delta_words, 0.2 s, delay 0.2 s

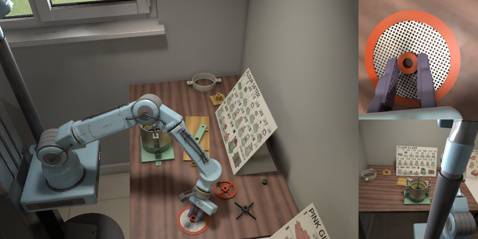R 6 1135 718, -39 82 -42, -73 0 68, 25. Camera 1153, -2 67 75, 100 4 0

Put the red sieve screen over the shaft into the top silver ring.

R right 1 up 16 away 1 close 25
